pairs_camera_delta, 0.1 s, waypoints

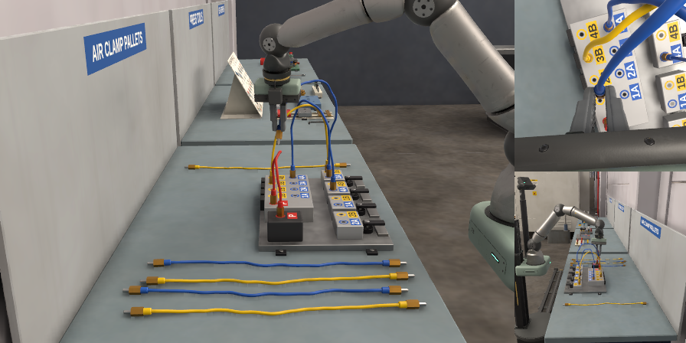R 56 -117 1459, 6 87 49, 98 4 -19, 11. Base. Camera 552, -2 -95 -30

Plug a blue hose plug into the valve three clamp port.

position x=+21 y=+43 z=+22 rotation rx=+11.4 ry=-6.3 rz=-3.7 grip=-10 | base forward=+0 left=+0 turn_left=+0.0
